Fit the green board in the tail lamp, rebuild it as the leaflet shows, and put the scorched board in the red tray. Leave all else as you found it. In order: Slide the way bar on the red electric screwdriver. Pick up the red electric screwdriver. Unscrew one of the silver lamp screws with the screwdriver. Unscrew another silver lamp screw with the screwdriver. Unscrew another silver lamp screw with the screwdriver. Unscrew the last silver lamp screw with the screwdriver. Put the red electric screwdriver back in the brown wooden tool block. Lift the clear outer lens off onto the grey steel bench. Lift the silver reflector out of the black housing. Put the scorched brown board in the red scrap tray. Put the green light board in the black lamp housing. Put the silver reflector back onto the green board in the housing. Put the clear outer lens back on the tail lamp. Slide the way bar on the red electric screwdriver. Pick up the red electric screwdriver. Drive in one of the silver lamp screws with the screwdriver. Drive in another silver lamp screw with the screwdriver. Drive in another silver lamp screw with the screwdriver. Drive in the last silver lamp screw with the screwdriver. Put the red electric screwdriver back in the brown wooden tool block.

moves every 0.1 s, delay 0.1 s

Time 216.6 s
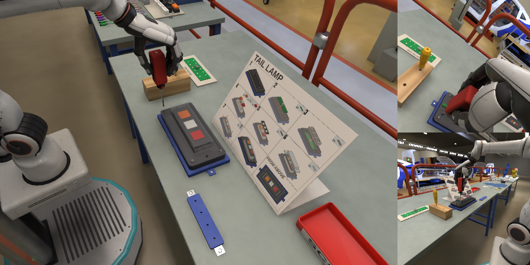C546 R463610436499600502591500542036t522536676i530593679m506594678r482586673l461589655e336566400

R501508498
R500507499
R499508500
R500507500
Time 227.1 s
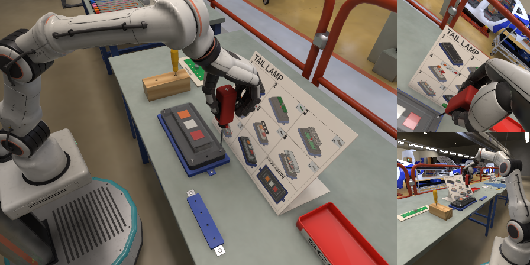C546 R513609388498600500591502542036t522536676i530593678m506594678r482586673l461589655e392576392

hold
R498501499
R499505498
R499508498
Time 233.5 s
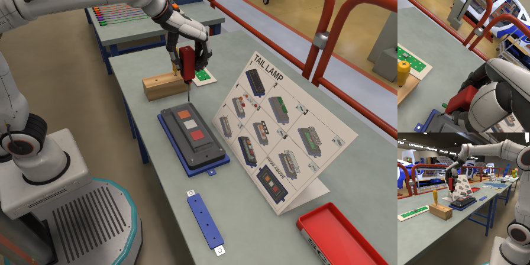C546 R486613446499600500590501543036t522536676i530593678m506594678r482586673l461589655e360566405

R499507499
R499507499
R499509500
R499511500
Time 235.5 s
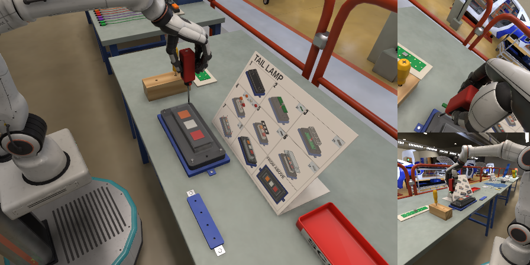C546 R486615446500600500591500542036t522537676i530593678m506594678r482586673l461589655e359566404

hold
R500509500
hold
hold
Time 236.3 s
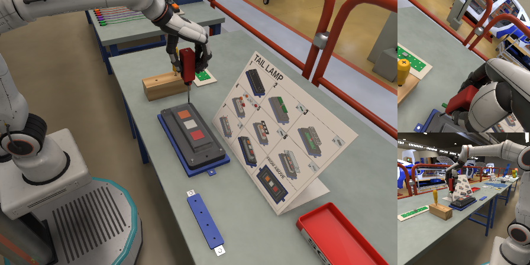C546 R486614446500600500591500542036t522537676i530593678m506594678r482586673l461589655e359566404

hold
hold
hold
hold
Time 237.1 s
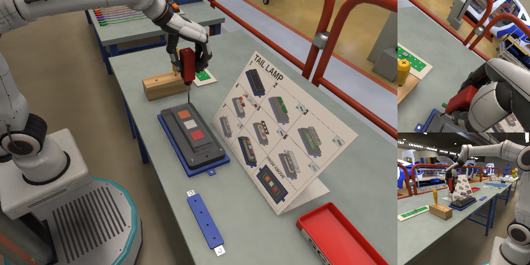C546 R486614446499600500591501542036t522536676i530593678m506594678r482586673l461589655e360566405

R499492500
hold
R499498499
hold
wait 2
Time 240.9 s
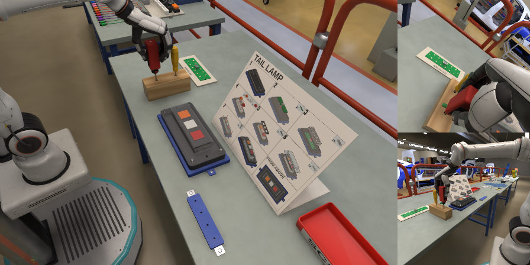C546 R452623477498600500591501541036t522536676i530593678m506594678r482586673l461589655e343565397

R500503499
hold
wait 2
R499499500t502520495i499488497m500494498
Rt499500500i500499500m500499500
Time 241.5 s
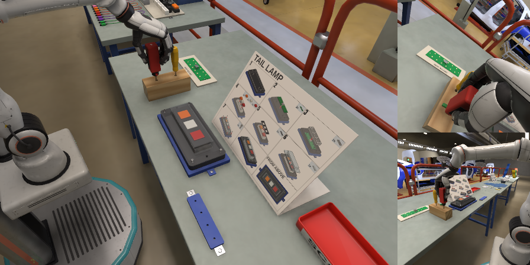C546 R452625477499600501591501541036t522536676i530593678m506594678r482586673l461589655e343566397

Rt500499500i500501500m500501500r500501500l500501500
R500499499t500499500i500501500m500502500r500502500l500502500
Rt500499500i500502500m500502500r500503500l500503500
Rt500498500i500502500m500503500r500504500l500504500
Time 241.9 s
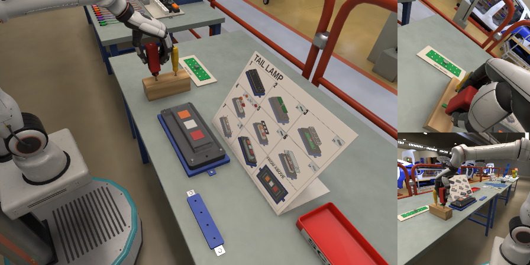C546 R452625477499600501591501541041t522534677i530595679m506596679r482587673l461590655e343565397

Rt500493499i500509499m500507499r500513500l500512500
Rt500494500m500507499r500513500l500515500
Rt500497500r500512500
hold
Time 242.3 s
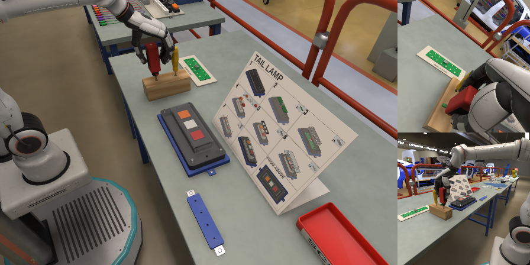C546 R452625477499600501591501541053t521528676i530603678m506602678r482599673l461602655e343565397

Rt500501500
hold
hold
R500485499
R500470499
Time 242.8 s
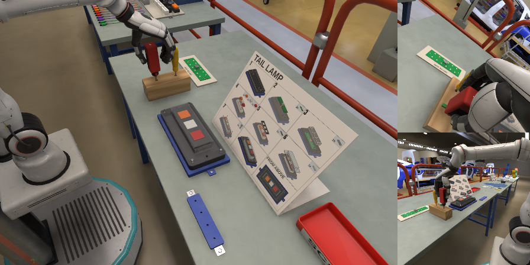C546 R452625477498600501591501541055t521528676i530605678m506604678r482605673l461607655e343565397

R500459499
R500456500t500497500i500503500m500504500r500503500l500504500
R500463500t500491500i500508500m500509500r500509500l500509500
R500474500t500486500i500513500m500514500r500514500l501513500
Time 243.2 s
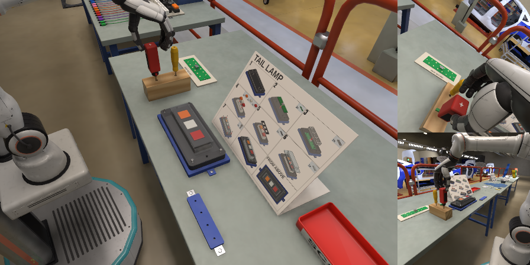C546 R452609477499600501591501541056t521528676i530605678m506605678r482606673l461608655e344565398

R501486499t500488500i500512500m500512500r500512500l500512500
R500496499
Rl500502500
hold
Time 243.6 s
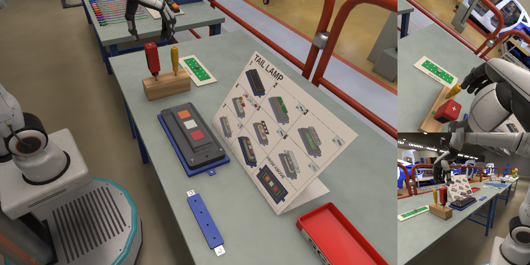C546 R452602477499600501591501541085t521514676i530619678m506620678r482620673l461624655e346565399

hold
B499495500
B498486500
B496476500
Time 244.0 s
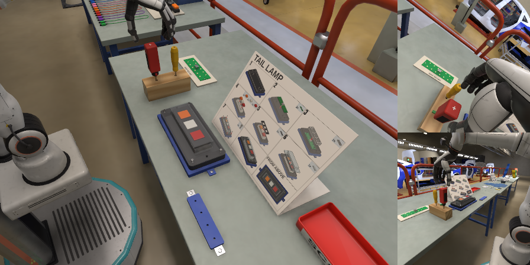C546 R453602476499600500591501541086t521513676i530620678m506620678r482621673l461624655e346565398

B495467500
B494459500
B492452500
B491445500
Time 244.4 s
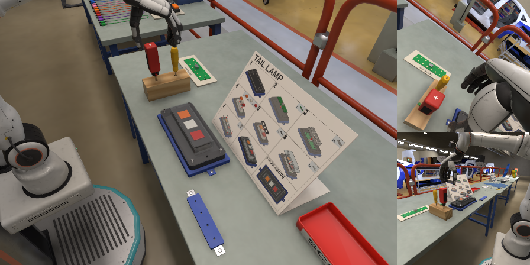C546 R459602462499600500591501541086t521513676i530620678m506620678r482621673l461624655e352565386

B490440500
B490437500
B490435500
B490433500
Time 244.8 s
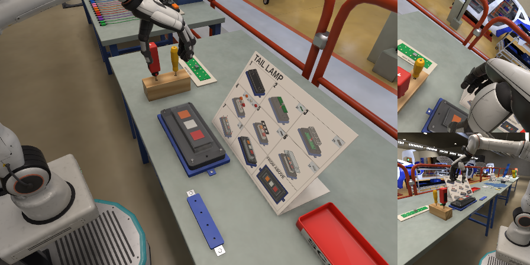C546 R471602437498600501591501541086t521513676i530620678m506620678r482621673l461624655e363565362

B489433500
B490436500
B490439500
B491445500
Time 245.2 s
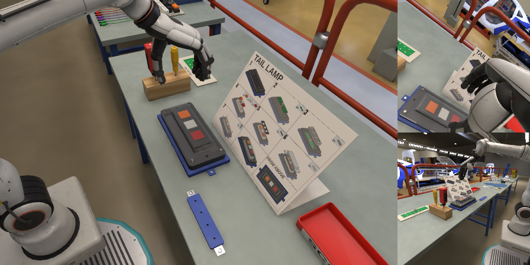C546 R483602410498600501591501541086t521513676i530620678m506620678r482621673l461624655e375565335

B492451500
B494458500
B495466500
B496475500
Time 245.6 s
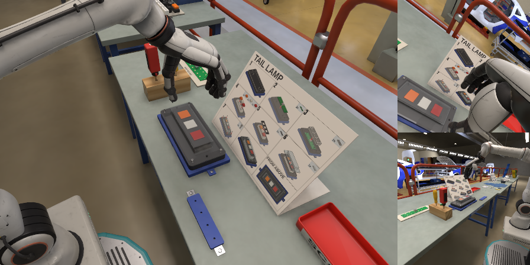C546 R492602391498600501591501541086t521513676i530620678m506620678r482621673l461624655e384565315

B497484500
hold
hold
hold
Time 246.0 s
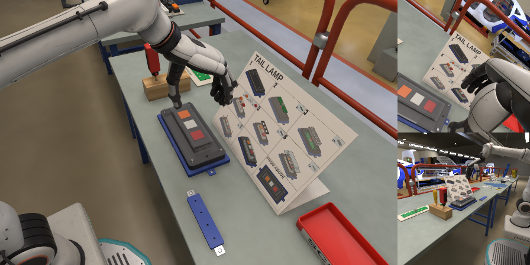C546 R494602386498600501591501541086t521513676i530620678m506620678r482621673l461624655e388565308

hold
hold
R498511507
R496523515
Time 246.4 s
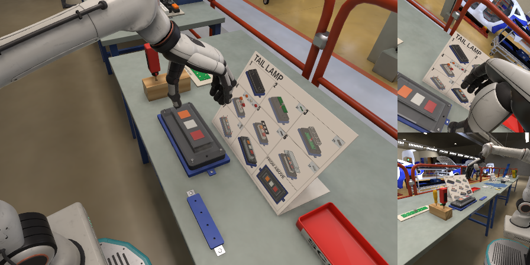C546 R494602387499600501591501541086t521513676i530620678m506620678r482621673l461624655e387565308

R495534521500499500500
R494539524500498499500
R493541526
R493541526500499499500
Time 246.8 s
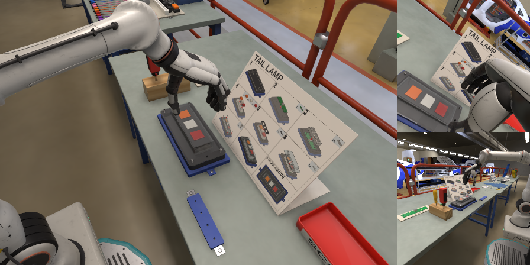C546 R492618396499600500590501543086t521513676i530620678m506620678r482621673l461624655e389565309

R494541526
R494541526501499499500
R495534521
R495525515
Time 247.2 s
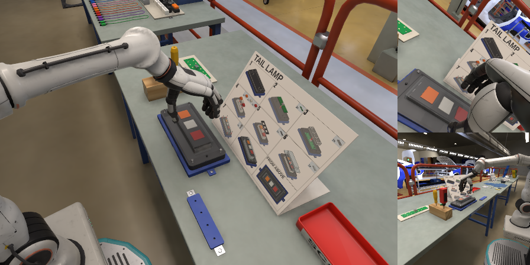C546 R489635408500600499590501544086t521513676i530620678m506620678r482621673l461624655e392565312

R497512508
hold
hold
R500499499500499500500
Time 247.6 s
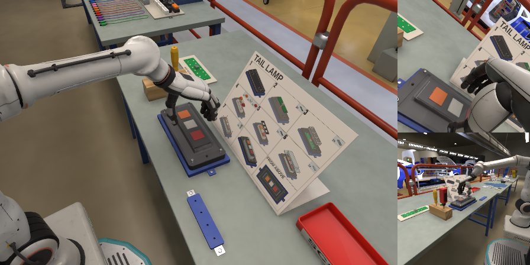C546 R488640411500600500590500544086t521513676i530620678m506620678r482621673l461624655e394565314

hold
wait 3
R500499498
R501499498
hold
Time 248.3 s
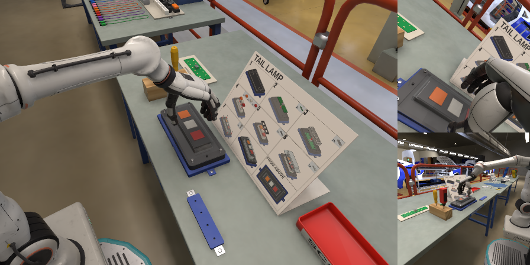C546 R488640411500600500590500545086t521513676i530620678m506620678r482621673l461624655e394565314

hold
hold
R499506499501501500500
R499513499
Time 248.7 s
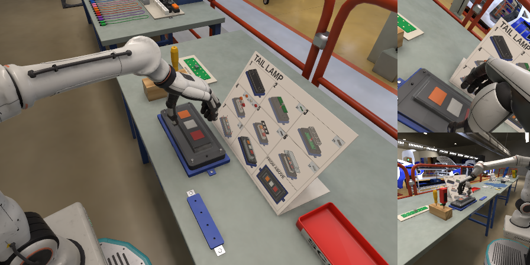C546 R489640411500600500590500544086t521513676i530620678m506620678r482621673l461624655e394565314

R499517499
R499517500
R499515499
R500511499
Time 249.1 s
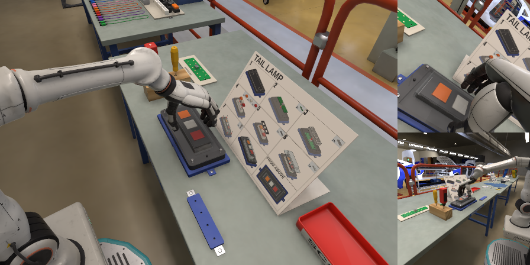C546 R488648411500600500590500544086t521513676i530620678m506620678r482621673l461624655e395565315

R500505499
hold
hold
Rt500504500i500497500m500497500r500497500l500498500
Rt500506500i500495500m500495500r500495500l500496500
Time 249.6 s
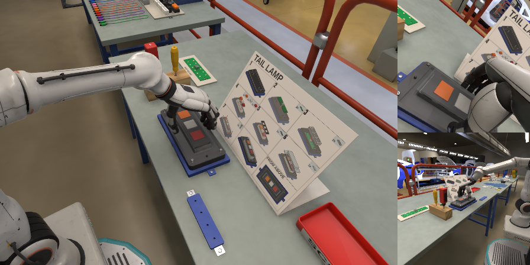C546 R488650411500600500590500544086t521513676i530620678m506620678r482621673l461623655e395565315

Rt500506500i500495500m500495500r500495500l500496500
Rt500505500i500495500m500495500r500495500l500496500
Rt500504500i500495500m500495500r500495500l500496500
Rt500504500i500495500m500495500r500495500l500496500
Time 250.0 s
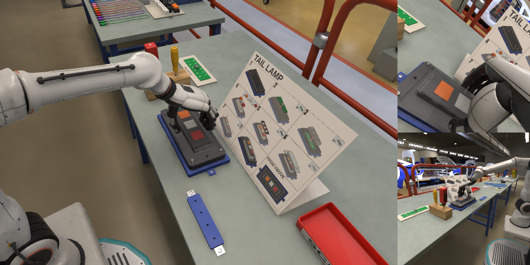C546 R488650411500600500590500544073t521520676i530613678m506614678r482614673l461618655e395565315

Rt500504500i500495500m500495500r500495500l500496500
Rt500499500i499500500m500495500r500495500l500496500
Rt500506500i500497500m500499500r500496500l500494500
Rt501514498i500494499m500498499r500498500
